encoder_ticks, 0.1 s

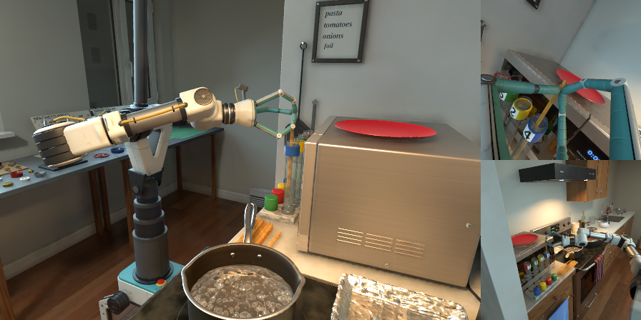R joints 105 63 -82 106 -116 17 -57, 724 -108 1263, 82 57 1, 57 -82 0, 2, tips 0 -9 162, 4 5 168, -4 6 168. Torso joints 280. Base. Camera 949 -994 1384, -41 86 -29, 90 44 2
3242,2766,1119,3256,730,2247,1404,2,0,-9,162,4,5,168,-4,6,168,280,0,0,2048

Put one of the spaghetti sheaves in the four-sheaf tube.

3124,2761,1239,3329,481,2348,1605,1,0,0,159,-10,-6,156,9,-5,157,279,0,0,2048
